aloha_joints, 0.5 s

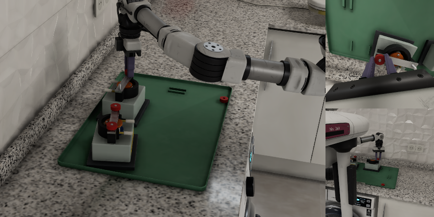R joints -33 98 84 70 85 98 106, 862 -27 1026, 0 0 -100, -58 81 0, 27. Torso joints 663. Base. Camera 255 1425 1762, 28 -83 -48, -94 -34 5
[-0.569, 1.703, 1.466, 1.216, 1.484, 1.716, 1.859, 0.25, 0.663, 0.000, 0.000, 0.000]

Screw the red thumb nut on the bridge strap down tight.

[-0.570, 1.704, 1.466, 1.215, 1.483, 1.716, 1.847, 0.34, 0.663, 0.000, 0.000, 0.000]
